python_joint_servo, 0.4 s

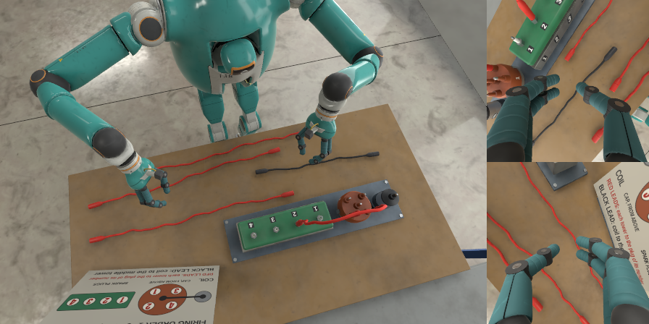R joints 36 82 -16 112 83 -71 68, 488 -355 151, 44 20 -87, 78 -57 26, 25, tips 0 -21 146, 12 20 147, -12 20 146. L joints 63 45 -31 111 -117 95 -94, 511 110 161, 37 -28 -89, -86 -45 -22, 25, tips 0 21 145, 12 -20 147, -12 -20 146. Torso joints 476. Base. Camera 738 -191 951, -32 12 -94, 33 94 1
right.servo_j([0.631, 1.436, -0.286, 1.956, 1.441, -1.246, 1.194])
right.gripper.move(0.025)
right.move_thumb(0.000, -0.021, 0.146)
right.move_index(0.012, 0.020, 0.147)
right.move_middle(-0.012, 0.020, 0.146)
left.servo_j([1.099, 0.783, -0.542, 1.942, -2.045, 1.650, -1.638])
left.gripper.move(0.025)
left.move_thumb(0.000, 0.021, 0.145)
left.move_index(0.012, -0.020, 0.147)
left.move_middle(-0.012, -0.020, 0.146)
torso.move(0.476)
base.move(0.000, 0.000, 0.000)

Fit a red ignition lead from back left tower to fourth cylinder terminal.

right.servo_j([0.474, 1.581, -0.225, 1.810, 1.600, -1.282, 0.785])
right.move_middle(-0.012, 0.021, 0.146)
left.servo_j([1.206, 0.745, -0.707, 1.952, -1.983, 1.745, -1.614])
left.move_middle(-0.012, -0.021, 0.146)
